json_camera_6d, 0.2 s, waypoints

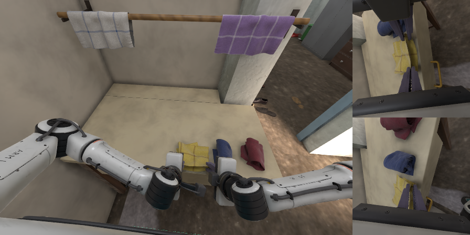R 136 202 542, -8 10 99, -9 99 -11, 11. L 20 194 548, 20 13 97, -9 99 -11, 3. Base. Head 6 49. Camera 1358, 0 -66 -75
{"right": {"position": [0.136, 0.202, 0.542], "rotation": [0.993, 0.097, 0.068, -0.089, 0.990, -0.109], "gripper": 0.011}, "left": {"position": [0.020, 0.194, 0.548], "rotation": [0.976, 0.065, -0.209, -0.090, 0.990, -0.110], "gripper": 0.003}, "base": [0.000, 0.000, 0.000], "head": [0.099, 0.850]}

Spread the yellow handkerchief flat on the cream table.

{"right": {"position": [0.134, 0.221, 0.537], "rotation": [0.994, 0.087, 0.065, -0.082, 0.994, -0.069], "gripper": 0.006}, "left": {"position": [0.019, 0.212, 0.544], "rotation": [0.975, 0.068, -0.210, -0.086, 0.993, -0.079], "gripper": 0.005}, "base": [0.000, 0.000, 0.000], "head": [0.099, 0.849]}
